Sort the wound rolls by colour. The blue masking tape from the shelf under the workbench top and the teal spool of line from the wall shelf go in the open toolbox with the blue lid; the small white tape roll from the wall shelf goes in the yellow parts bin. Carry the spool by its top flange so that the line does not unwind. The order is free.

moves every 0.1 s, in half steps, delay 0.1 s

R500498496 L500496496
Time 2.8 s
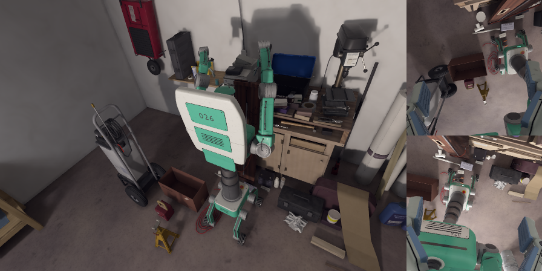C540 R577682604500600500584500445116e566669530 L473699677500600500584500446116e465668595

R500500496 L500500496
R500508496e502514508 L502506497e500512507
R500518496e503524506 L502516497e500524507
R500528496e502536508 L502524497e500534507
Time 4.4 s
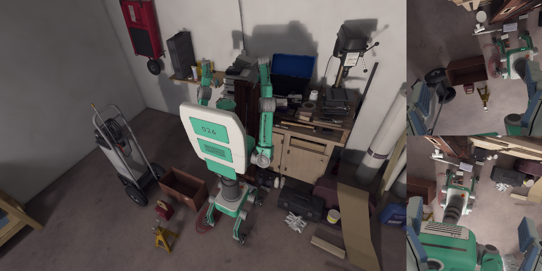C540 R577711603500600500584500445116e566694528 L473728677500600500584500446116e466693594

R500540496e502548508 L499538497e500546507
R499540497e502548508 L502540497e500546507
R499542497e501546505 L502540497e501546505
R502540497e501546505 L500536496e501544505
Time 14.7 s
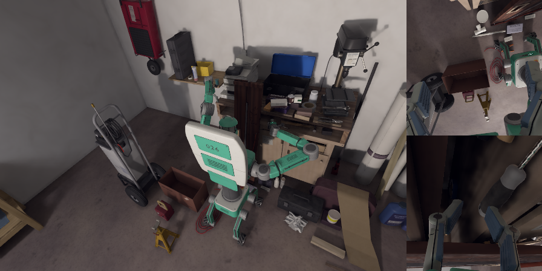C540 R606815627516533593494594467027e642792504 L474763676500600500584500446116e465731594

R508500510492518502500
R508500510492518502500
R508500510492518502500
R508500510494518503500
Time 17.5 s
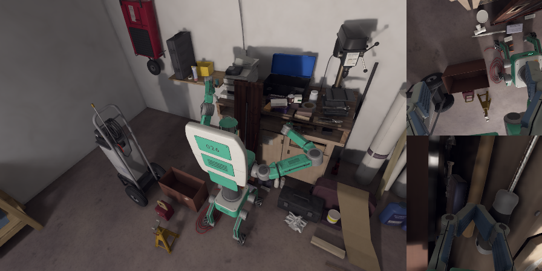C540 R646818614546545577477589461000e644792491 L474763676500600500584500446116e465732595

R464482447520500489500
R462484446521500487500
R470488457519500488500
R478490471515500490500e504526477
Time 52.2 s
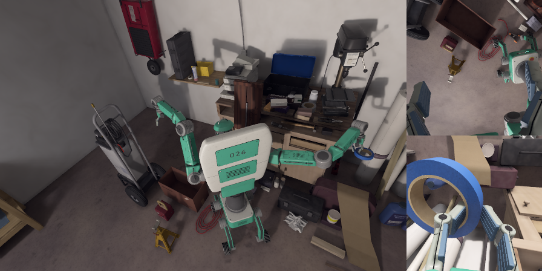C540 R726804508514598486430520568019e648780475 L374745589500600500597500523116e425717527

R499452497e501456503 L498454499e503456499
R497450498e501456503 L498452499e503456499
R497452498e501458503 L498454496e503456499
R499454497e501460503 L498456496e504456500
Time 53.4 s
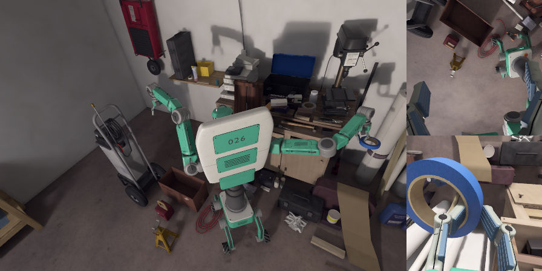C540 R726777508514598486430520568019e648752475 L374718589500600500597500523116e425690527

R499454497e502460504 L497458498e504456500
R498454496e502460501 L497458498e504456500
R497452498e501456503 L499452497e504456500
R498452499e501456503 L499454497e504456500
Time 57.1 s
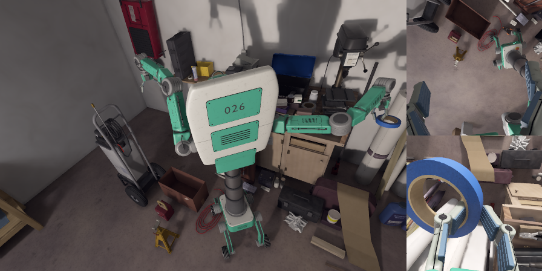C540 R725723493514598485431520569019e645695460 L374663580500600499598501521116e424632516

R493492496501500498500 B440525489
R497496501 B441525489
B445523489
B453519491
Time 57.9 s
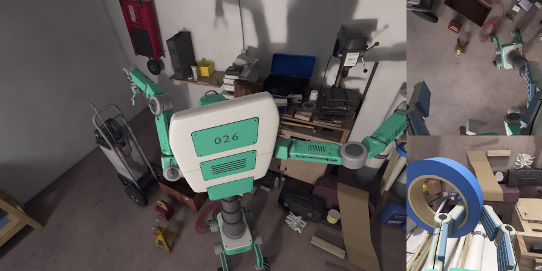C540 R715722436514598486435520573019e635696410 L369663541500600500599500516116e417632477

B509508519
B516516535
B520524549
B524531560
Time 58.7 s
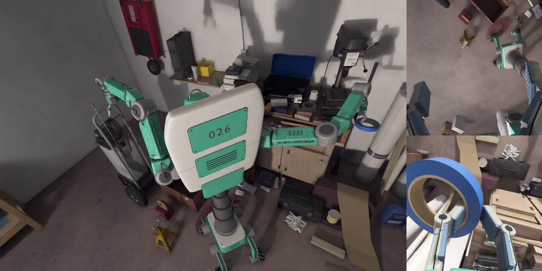C540 R689722500517598489419520555019e618695452 L328663520500600500592500539116e389632468

B525529564
B520524554
B515518540
B509511524
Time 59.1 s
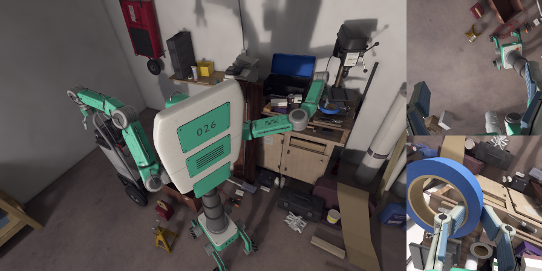C540 R659722545519598492410521539019e599695486 L301664497500600500583500556116e372632457

B504503511
B504493513
B509482527
B515472544
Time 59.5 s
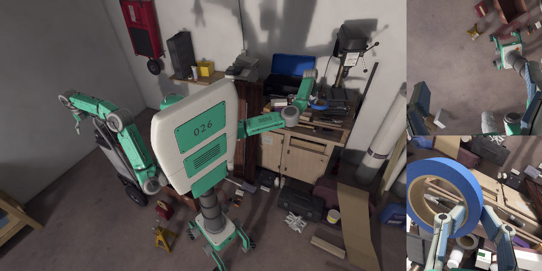C540 R651721556519598494408520535019e594696496 L296663489500600500580500560116e370632455

B520464556
B525459565
B527457571
B527457572
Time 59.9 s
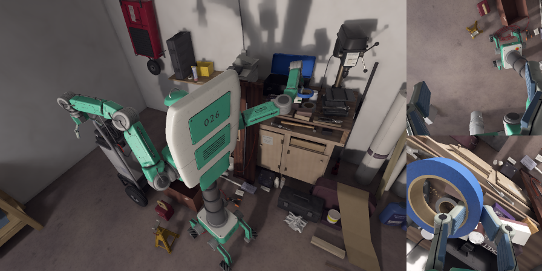C540 R640722601520598496404520520019e592696533 L299663481500600500570500571116e377632458

B525460568
B522465559
B517473547
B511482532
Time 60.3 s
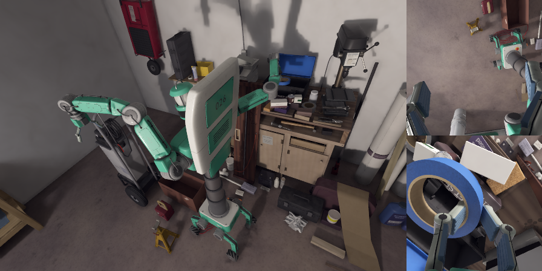C540 R615724656520598499402520501019e581695577 L304663472500600500555501584116e384632461

B505491516
B500491504
B495482498
B492467497
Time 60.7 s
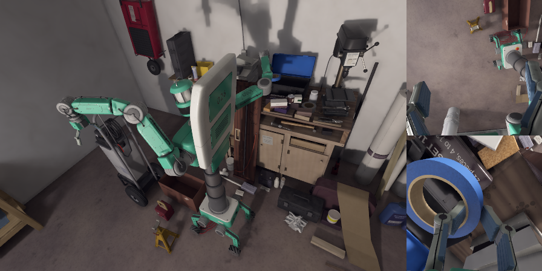C540 R605722669520598501402521495019e577695588 L305663467500600500550500587116e385632462

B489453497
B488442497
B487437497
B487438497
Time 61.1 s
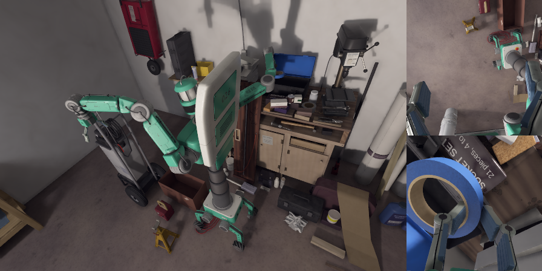C540 R617720678521598502402521496019e588696603 L315664478501600501550499586116e398632477

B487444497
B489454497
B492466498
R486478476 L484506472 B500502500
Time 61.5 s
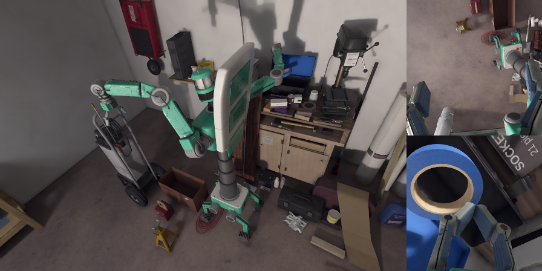C540 R639725700520598500402520497000e606696619 L336662504499600499551501586116e415632496

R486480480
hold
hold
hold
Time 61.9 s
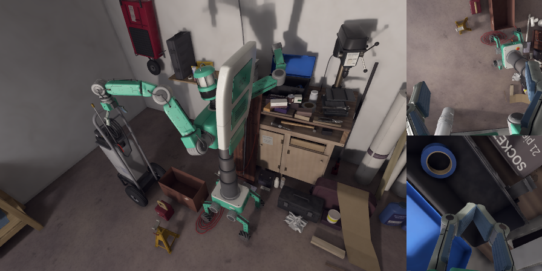C540 R636721696521598501402521497000e607695614 L332664499500600500551500586116e412632492

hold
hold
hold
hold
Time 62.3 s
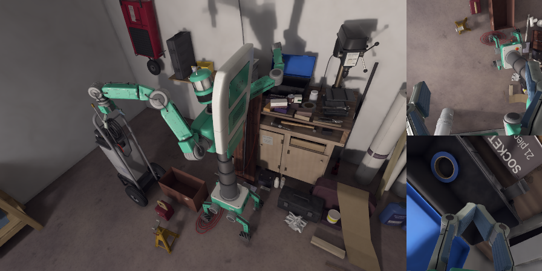C540 R636722697520598501402520497000e606696619 L333663500500600500551500586116e415632495

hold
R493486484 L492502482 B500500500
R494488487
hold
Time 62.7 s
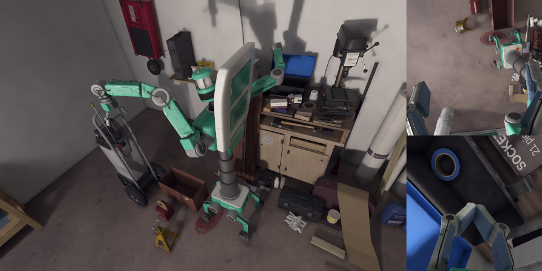C540 R637723699520598501402520497000e607696619 L334663502500600500551500586116e414632495

hold
hold
R520512498500496500510
R538524494499494497522 L502498497
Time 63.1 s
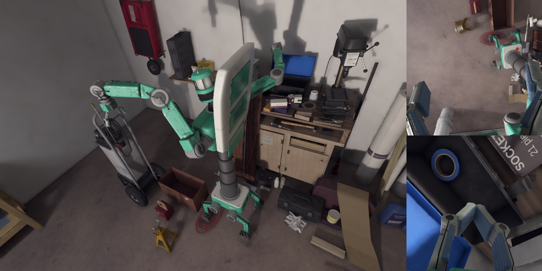C540 R637723698520598501402520497000e606696619 L334663502500600500551500586116e415632496

R558540492500490496500
R570550492501488494536
R579560491502486492500
R577566492502486492512
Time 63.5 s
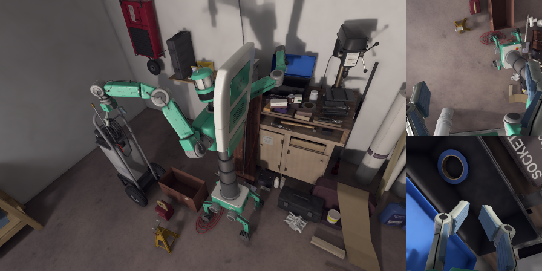C540 R648731698523597502403523491031e607699619 L334663502500600500551500586116e415632496

R563578491501488494500
R545588494500492496500
R525596496500496496500
R511598497501498498500
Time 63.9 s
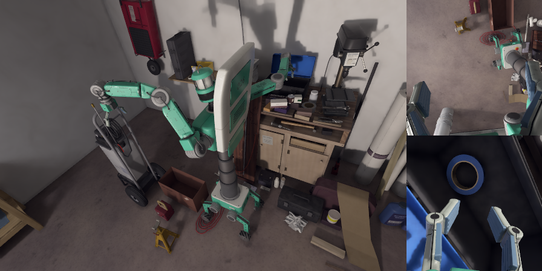C540 R661747697526596504405526483043e608707620 L334663502500600500551500586116e415632496

R503596495
R500586496
R499568497
R499546497
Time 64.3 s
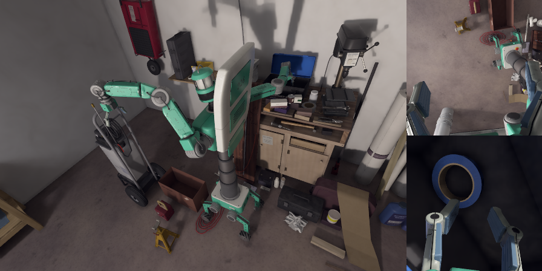C540 R663768697527596505405527482043e608717619 L334663502500600500551500586116e415632496

R499522497
hold
R499496497
hold
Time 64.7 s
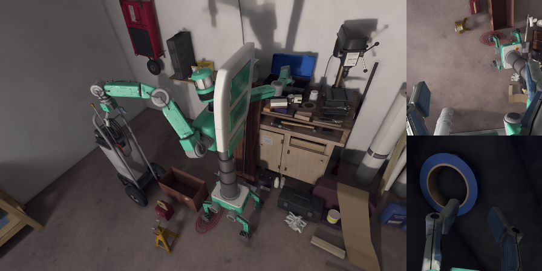C540 R663775697527596505405527482043e608721619 L334663502500600500551500586116e415632496

R499500497
R505514499
R512530500
R513540501
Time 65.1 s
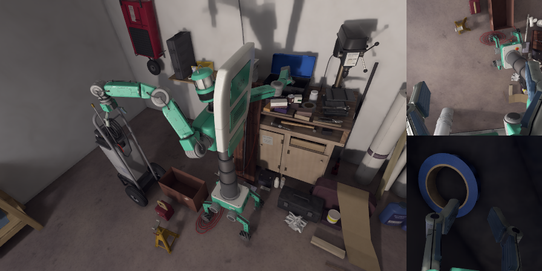C540 R664777697527596505405527482043e608722619 L334663502500600500551500586116e415632496

R513542498
R511538497
R509532496
R504518498
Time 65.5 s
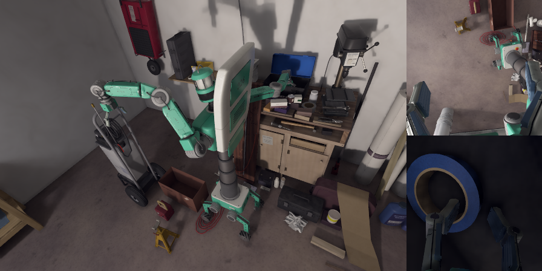C540 R666786697527596505405527482043e606726623 L334663502500600500551500586116e415632496

hold
R502502497501500498460
R502502497500500500460
R502502497500500500460
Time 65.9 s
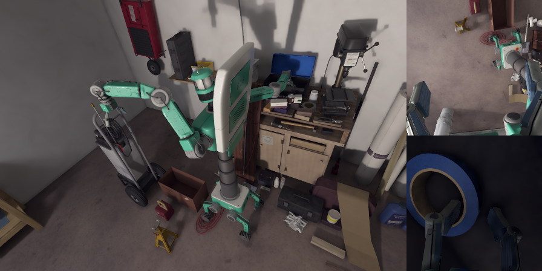C540 R666787697527596505406527482042e605727624 L334663501500600500551500586116e415632496

hold
R504500498501500498462
hold
hold
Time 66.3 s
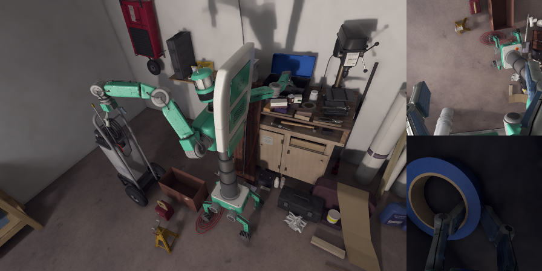C540 R666788697527596505405527482019e605727624 L334663502500600500551500586116e415632496

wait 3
R499490497
R499478497
R497466498
R495458497
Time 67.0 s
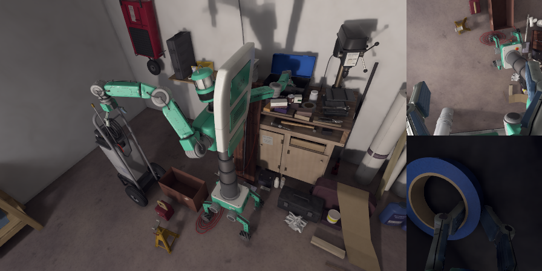C540 R667786697527596505405527482018e606726623 L334663502500600500551500586116e415632496

R493458496
R495464497
R497474498
R498486496
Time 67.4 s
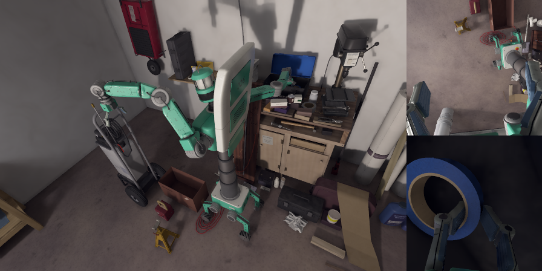C540 R666779697527596505406528482018e607723621 L334663502500600500551500586116e415632496

hold
hold
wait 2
R498512496
R497530494
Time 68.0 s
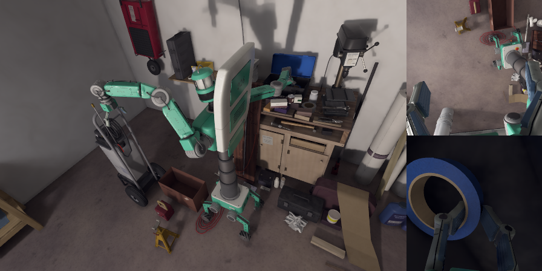C540 R665778697527596505406527482018e607722621 L334663502500600500551500586116e415632496

R498538492
R498532492
R497524494
R496518495
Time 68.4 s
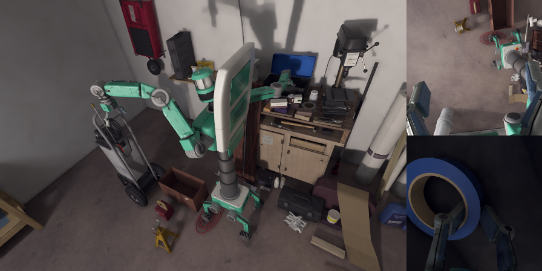C540 R665785696527596505406527482018e607726620 L334663502500600500551500586116e415632496

R497508498
hold
hold
hold
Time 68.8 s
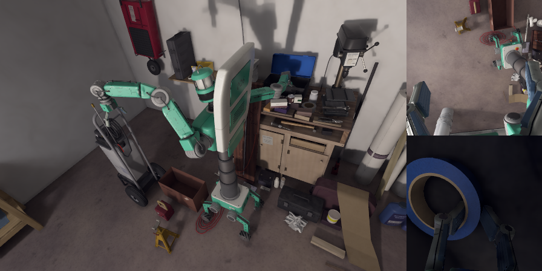C540 R665788696527596505406528482018e607727620 L334663502500600500551500586116e415632496

R503500499500500500519
hold
R502500501
R500496500
R500478500
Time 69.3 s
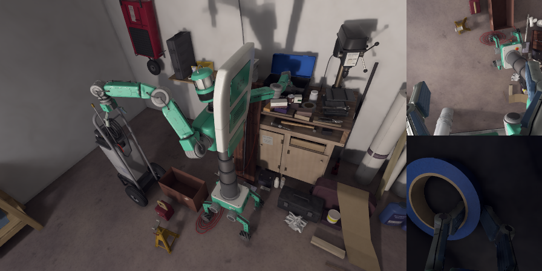C540 R665788696527596505406528482023e606727621 L334663502500600500551500586116e415632496

R499456497
R499430497
R499412495
R500396496
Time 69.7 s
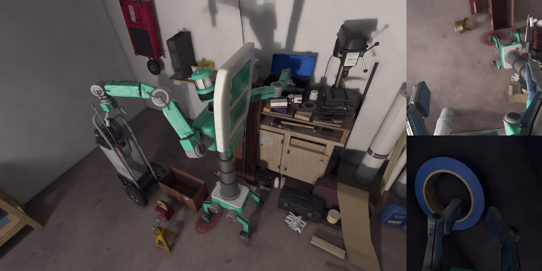C540 R665781697527596505406527482038e607723620 L334663502500600500551500586116e415632496

R499388497
R498386499
R498388499500500500505
R491388499499502502500
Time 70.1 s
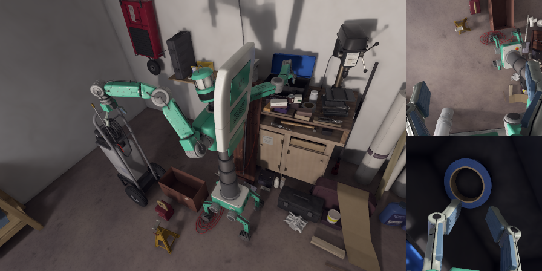C540 R665759696527596506406528482038e608712619 L334663502500600500551500586116e415632496

R481388501499506506519
R464394502498510511500
R450402503498514515531
R441410505497518517500
